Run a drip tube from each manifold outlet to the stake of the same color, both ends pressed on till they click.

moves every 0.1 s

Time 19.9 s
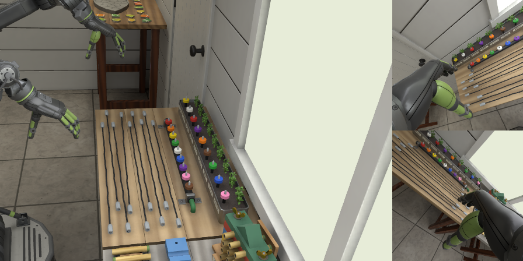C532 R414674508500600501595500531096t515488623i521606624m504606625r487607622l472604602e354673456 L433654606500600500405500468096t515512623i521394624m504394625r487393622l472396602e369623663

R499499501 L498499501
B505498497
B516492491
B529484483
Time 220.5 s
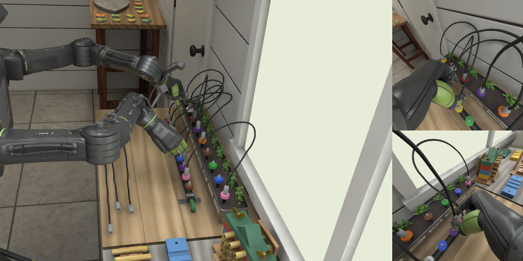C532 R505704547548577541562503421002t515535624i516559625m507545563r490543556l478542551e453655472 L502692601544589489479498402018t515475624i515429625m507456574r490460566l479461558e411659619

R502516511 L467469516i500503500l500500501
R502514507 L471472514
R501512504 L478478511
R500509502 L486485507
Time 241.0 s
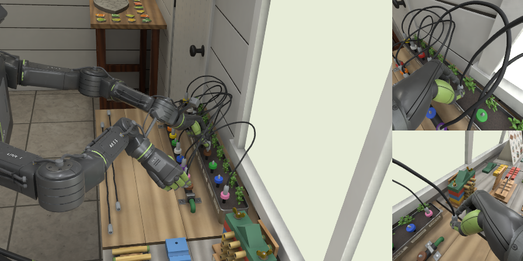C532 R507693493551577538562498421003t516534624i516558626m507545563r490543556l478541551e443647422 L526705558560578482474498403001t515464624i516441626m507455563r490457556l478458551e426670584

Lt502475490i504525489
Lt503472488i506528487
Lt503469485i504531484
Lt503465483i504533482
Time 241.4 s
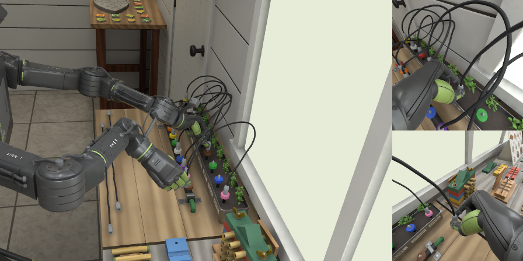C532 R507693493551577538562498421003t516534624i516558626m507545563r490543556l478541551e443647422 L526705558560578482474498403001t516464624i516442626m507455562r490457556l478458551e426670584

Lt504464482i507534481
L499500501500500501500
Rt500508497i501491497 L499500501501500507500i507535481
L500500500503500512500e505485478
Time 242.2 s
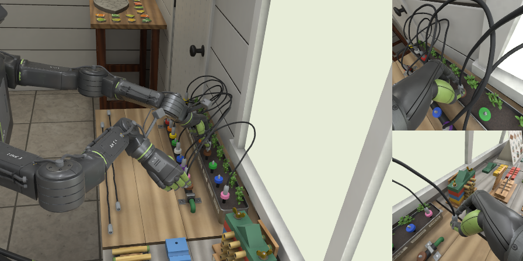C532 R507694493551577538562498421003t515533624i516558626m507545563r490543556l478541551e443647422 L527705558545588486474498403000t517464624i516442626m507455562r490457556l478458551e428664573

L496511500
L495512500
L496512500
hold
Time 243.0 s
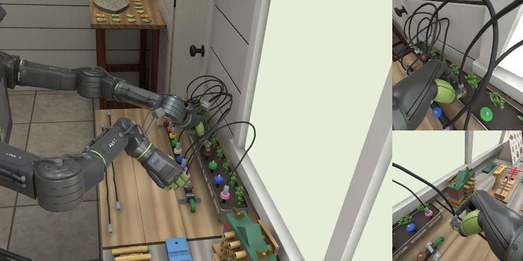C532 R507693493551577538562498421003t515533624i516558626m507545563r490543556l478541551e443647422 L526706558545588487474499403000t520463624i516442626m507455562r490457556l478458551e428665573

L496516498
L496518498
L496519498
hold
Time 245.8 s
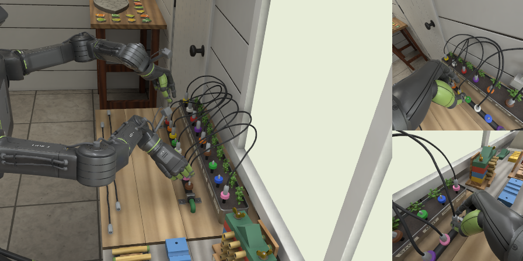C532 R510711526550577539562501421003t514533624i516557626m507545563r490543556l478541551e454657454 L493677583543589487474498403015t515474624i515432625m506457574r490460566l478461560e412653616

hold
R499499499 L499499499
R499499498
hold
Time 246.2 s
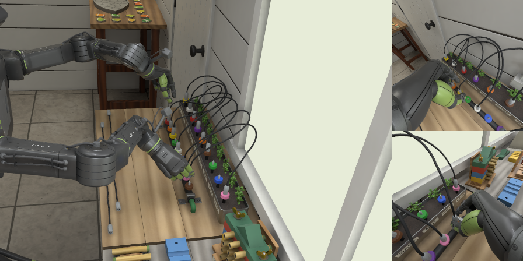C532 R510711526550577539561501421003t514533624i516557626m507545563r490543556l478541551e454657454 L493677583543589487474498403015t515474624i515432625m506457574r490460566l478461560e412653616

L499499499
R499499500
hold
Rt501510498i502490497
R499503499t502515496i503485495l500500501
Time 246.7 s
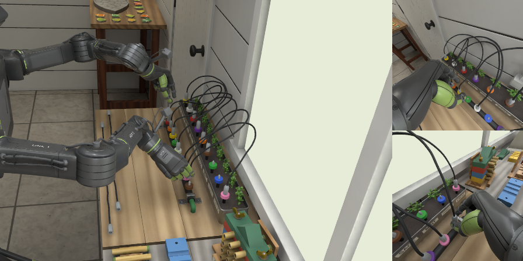C532 R510711526550577539561501421003t515533624i516558626m507545563r490543556l478541551e454657454 L493678583543589487474498403015t515474624i515432625m506457574r490460566l478461560e412653616

R500507498501500500500t502517494i503483493
R500508498t502517494i503482493
R500506499501500500500
R499505500l500500499
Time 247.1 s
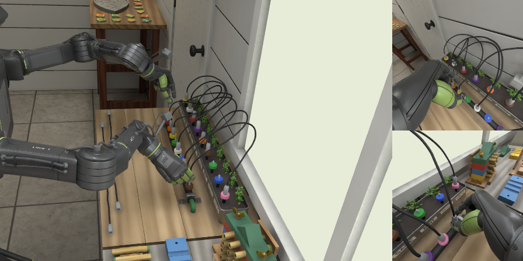C532 R510715526549577540561502421002t515534624i518557626m507545563r490543556l478541551e454659453 L493678582543589487474498403015t515474624i515432625m506457574r490460566l478461560e412653616

R499504500
R499504500
R499504499
R499502499e500506500
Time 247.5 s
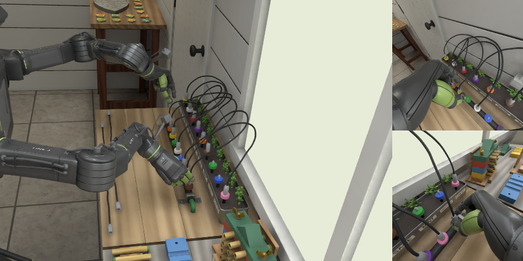C532 R510716526549577541561502421002t515534624i518557626m507545563r490543556l478541550e454661454 L493677583543589487474498403015t515474624i515432625m506457574r490460566l478461560e412653616

Rt503518494i501481492e500505500
Rt503522492i502477490
Rt504526490i504474488
Rt504529488i506471486
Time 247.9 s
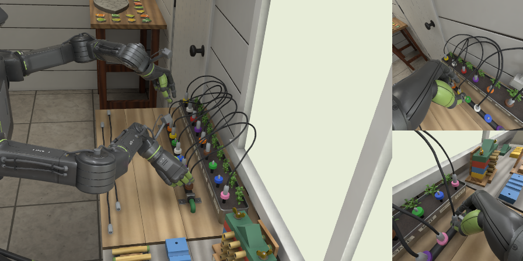C532 R510717525549577541561502421002t515534624i516557626m507545563r490543556l478541550e454662453 L493677583543589487474498403015t515474624i515432625m506457574r490460566l478461560e412653616

Rt505532485i507468483
Rt505534483i508465481
R499500500499500501500t505535483i508465480
R500499501496500505500t505534483
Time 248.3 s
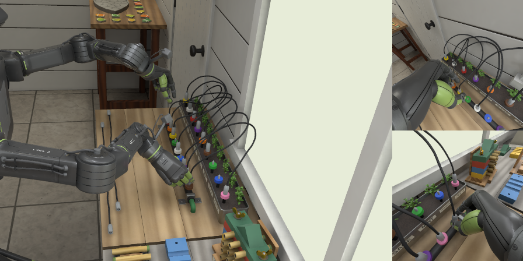C532 R510717525548578540561502421001t516535624i516557626m507545563r490543556l478541550e454662453 L493677582543589487474498403015t515474624i515432625m506457574r490460566l478461560e412654616

R501499502492500510500
R501499502490500512500
R500500502491500510500
R498503501495500506500
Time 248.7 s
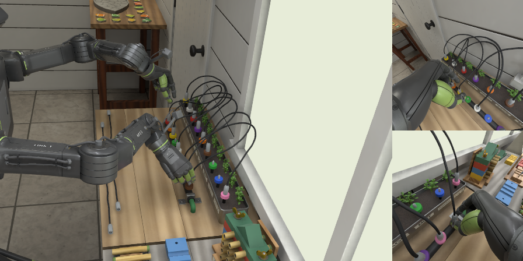C532 R511717526537588530561501421001t516535624i516557626m507545563r490543556l478541550e454660459 L493678583543589487474498403015t515474624i515432625m506457574r490460566l478461560e412654616

R497507500
R496510500
R496512500t502533484
hold
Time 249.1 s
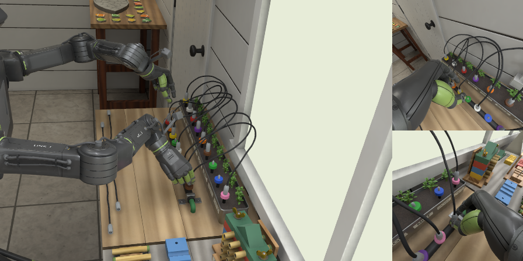C532 R511718526537588529561501421000t519536624i516557626m507545563r490543556l478541550e454660460 L493677582543589487474498403015t515474624i515432625m506457574r490460566l478461560e412654616

hold
R497510501
hold
R496511501
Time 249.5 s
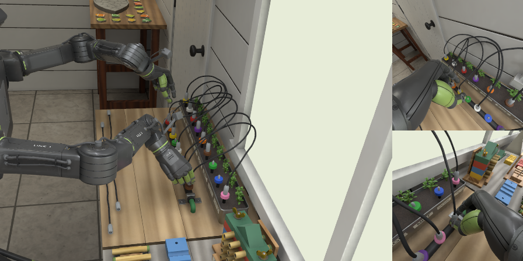C532 R511718526537588529561501421000t519536624i516557626m507545563r490543556l478541550e454661460 L493677582543589487474498403015t515474624i515432625m506457574r490460566l478461560e412654616

R496514501
R495516501
R495516501
R495516501e500505504
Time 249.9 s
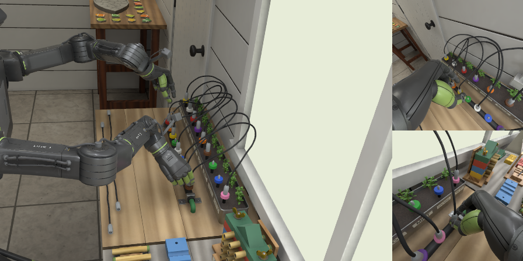C532 R510719526537588529561501421000t519536624i516557626m507545563r490543556l478541550e454661460 L493677582543589487474498403015t515474624i515432625m506457574r490460566l478461560e412654616

Re500505504
hold
R497514501
hold
Rt500532485i507465481 Li500501500
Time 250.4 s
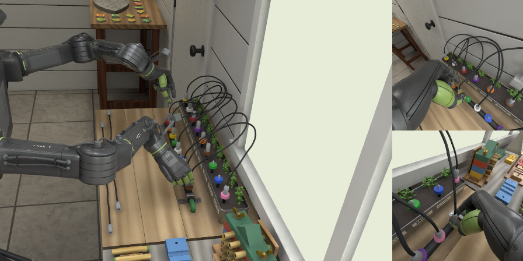C532 R510719526537588529561500421000t520536624i516557626m507545563r490543556l478541550e454661460 L493677582543589487474498403015t515474624i515432625m506457574r490460566l478461560e413654616

R497509501t499516494i503482493 L496502503502501502500t500496499i501504499
R498501501t500499500i500501500 L489505509504503504500t501485496i502515496m500500498r500500498l501499498
R499497501t500498500i500502500 L481509516507506507500t500493499i501507499m500499500r500500499l501500499
Rt500496500i500504500 L473512522509509510500t501484495i502516495m500500498r500500498l500500498
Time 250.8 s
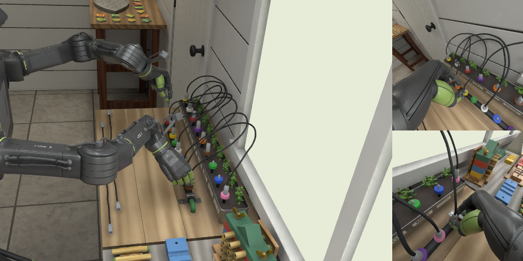C532 R510719526535589529561501421004t519534624i516560626m507545563r490543556l478541550e454661460 L489680587538592490470502405000t516464622i517442623m506457573r490460565l479461558e410654619

R493492496t499490500i499510499m500499503r500498502l501499502 L469513524511510511500t499501501i499499501m500500501r500500501l500500501
R485484489t497491500i499510499m500498504r500499504l501499503 L468513525511510512500t501491497i501509497m500500498r500500498l500500499
R477474484496498501500t496495500i499506499m499499508r500497504l501498506e499481482 L468513524511510512500t499511504i498489504m500500502r500500502l500500502e477497519
R468468482490493503500i500501500r500499506l500500504e498475484 L469514523512510512500l500500501
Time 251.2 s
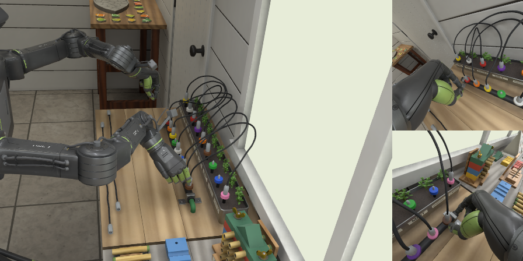C532 R505713522534590527562500422016t517525624i515570625m507543567r490541559l478540554e454656455 L476687599521598502454512412000t516460622i517446623m506457572r490460564l479461558e400654629

R465469485484489506500m500500503r500499503l500499502e497472490 L470514523512510512500t499511503
R467475490480486507500i500498500m500500502r500500502l500500502 L470514524511510512500
R469479494477484508500m500500502r500500502 L470514524511511512500i500498500
R469481496476483508500e495470512 L470515523512511513500
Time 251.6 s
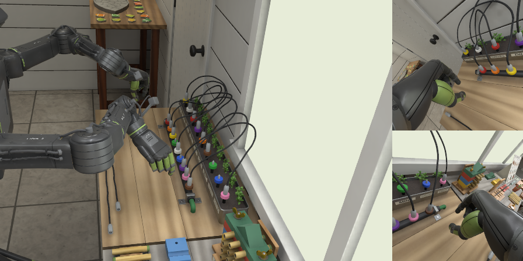C532 R490702517522597506577486438015t516526624i515569625m506543572r490540563l478539557e452646453 L463693610506598518438517423010t515471624i515436626m506457574r490460566l479461560e389655637

R470483497476483508500m500500502r500500502l501500502e491459516 L472515522513511513500
R471486496476483508500m500500502r500500502e488459520 L473513520514512513500
R473495496476483508500e487465523 L474512518514512514500
R476505497477484508500m500501501e491480524 L476512517513512514500
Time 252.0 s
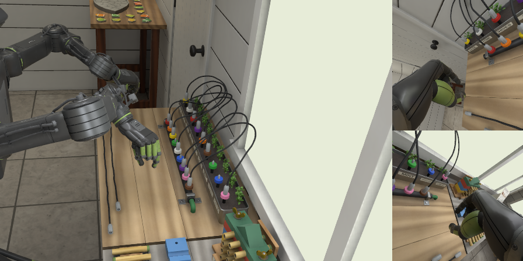C532 R477698514513596475592479467015t516526624i515568625m506543574r490540566l479539559e448629461 L451700621492592538423518439010t515471624i515435626m506457574r490460566l479461560e380655641

R478512497477484508500 L477513517513512514500
R478517497476483508500 L476513517514512514500
R479518497476483507500 L476513517514511513500
R478518497477484507500 L475513517513511513500
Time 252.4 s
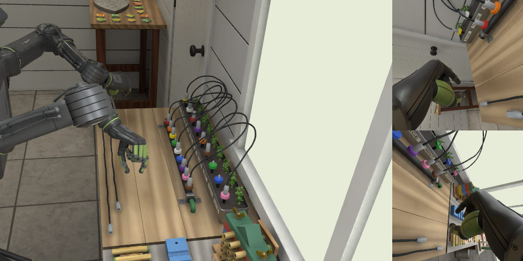C532 R468704512513583446599484498016t516526624i515568625m506544574r490540566l479539559e447628472 L441705630483579558410512458010t515471624i515435626m506457574r490460566l479461560e372657644

R479517496478485507500 L476512516512511513500
R481516496480486506500 L478511515512511512500
R485513497484489505500e496505521 L482509511510508509500
R489509497488492504500 L487506507507506507500
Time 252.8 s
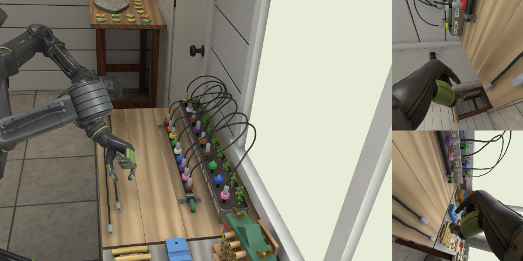C532 R461710511518567428598495520016t516526624i515568625m506544574r490540566l479539559e446631482 L432710637481566573404504472010t515471624i515435626m506457574r490460566l479461560e363659646

R493505498494495503500 L493503504
R497502498498498501500 L497500501501501501500
hold
hold
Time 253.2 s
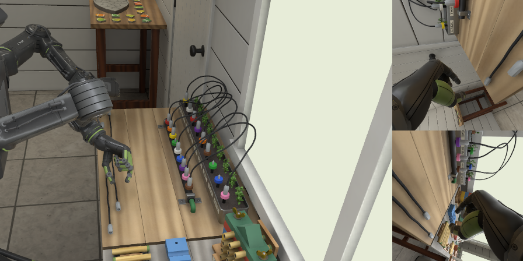C532 R459712510521561424596500526016t516526624i515568625m506544574r490540566l479539559e446632484 L430711639482562577403500476010t515471624i515435626m506457574r490460566l479461560e361660647

R499500499t499499500 L500500499
R499508498t500502500i501497500 L500509499
R499518497t501513497i502486496m500500498r500500498l500500499 L500518499
R500527495t500502500i500497499m499500500r500500501l500500501e507523503 L501526499e510505500
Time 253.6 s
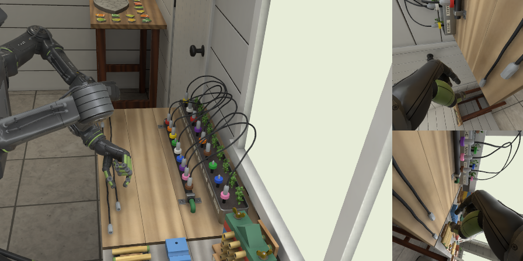C532 R458716510521561424597500526010t516529623i516564625m506544574r490540565l479539559e447635485 L430715639481562576403500476010t515471624i515435626m506457574r490460566l479461560e362661647

R500530495t501514496i502487496m500500498r500500499l500500499e509530500 L502529499
R499528496t499496502i499505502m500500501r500500501l500500501e507529501 L501527499
R499523497t500506499i500495499m500500499r500500499l500500499 L499523499
R499517498t499493502i498508502m500500502r500500501l500500501 L499517499500500500500
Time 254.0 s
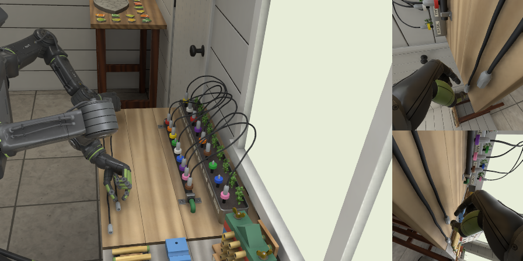C532 R458728509520561424597500526003t515534623i516560624m506544573r490540565l478539559e449646485 L431727639481562576403500476010t515471624i515435626m506457574r490460566l479461560e366664646

R499512499e502514500 L499511499
R500507499i499506502e503515497 L499506498
R500505498500500500500t500497501e503512496 L499504498
R500504498t501499501e501508499 L500503499
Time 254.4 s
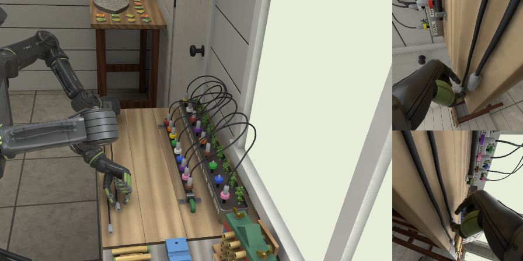C532 R458732509521562424597500526011t513528624i515565625m506544575r490540566l478539560e451652484 L430732639481562576403500476010t515471624i515435626m506457574r490460566l479461560e368665645

R499505498e500506501 L500503499
Re500503501 L500501499
Rt504502500
Rt502502500
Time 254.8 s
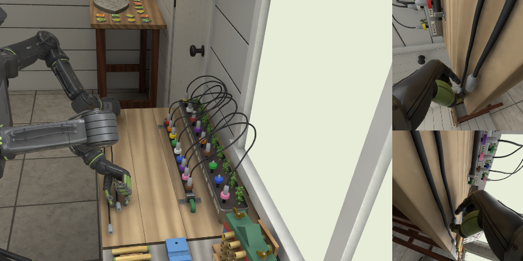C532 R458733508520562424597500526012t514527625i515565625m506544575r490540566l478539560e451653484 L431732639481562577403500476011t514472625i515436625m506457574r490460566l479461560e369666645

L499500499
hold
Rt503502499 Li500499500
Rt502507499i500496500 Lt501495500i500503500
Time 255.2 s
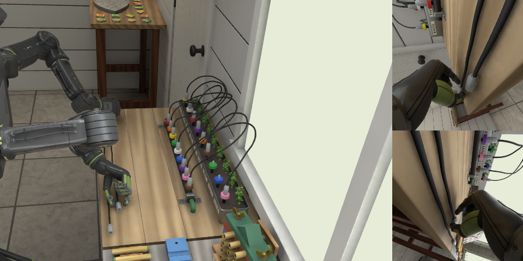C532 R458733508520562424597500526011t514528625i515564625m506544575r490540566l478539560e451653484 L431732639481562577403500476011t514471624i515436625m506457574r490460566l479461560e368666645

R500499500t501507500i500495500 L499499499t501494500i501505500
R500498501t501505500i501495500 L499498499
Rt501505500i501494500 Lt501494500i501506500
R499499499t500502499i500498499 L499499499t500495500i500506500
